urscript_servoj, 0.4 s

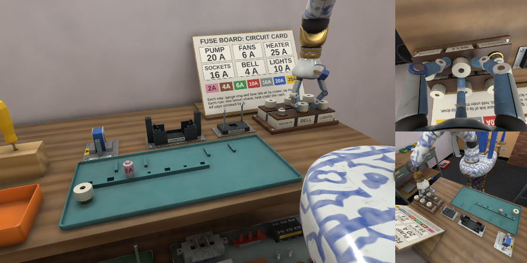R joints 2 51 -20 81 21 51 -81, 592 -134 77, 0 1 -100, 61 79 1, 45, tips 0 -31 146, 26 15 146, -26 15 146. Torso joints 580. Base. Camera -110 384 371, 88 -21 -43, -24 -97 -4
servoj([0.0293, 0.8934, -0.3521, 1.4165, 0.3638, 0.8988, -1.4064])
rq_move(175)
set_thumb([0.000, -0.031, 0.146])
set_index([0.026, 0.015, 0.146])
set_middle([-0.026, 0.015, 0.146])
set_torso([0.580])
set_base([0.000, 0.000, 0.0000])

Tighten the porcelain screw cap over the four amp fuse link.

servoj([0.1576, 0.8660, -0.1494, 1.4154, 0.1622, 0.8745, -2.1771])
rq_move(182)
set_thumb([0.000, -0.027, 0.146])
set_index([0.023, 0.013, 0.146])
set_middle([-0.022, 0.013, 0.146])
set_torso([0.578])
